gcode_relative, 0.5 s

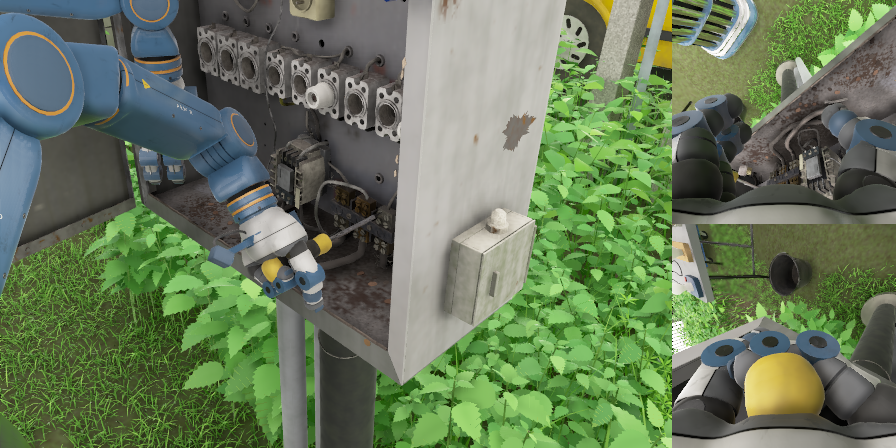R 497 -40 72, 4 -63 -78, -3 78 -63, 0, tips 0 -20 119, 16 -16 73, -16 -15 79. L 489 225 182, 0 0 -100, 66 75 0, 66, tips 0 45 116, 16 -44 117, -15 -43 117. Camera 85 -517 543, 61 61 -50, 71 -70 1

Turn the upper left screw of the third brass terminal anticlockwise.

T1 G91 G1 X-6.7 Y0.8 Z-1.6 A2.9 B0.1 C-0.1 S12.0
T2 G91 G1 X0.0 Y0.0 Z0.0 A0.0 B0.0 C0.0 S66.5
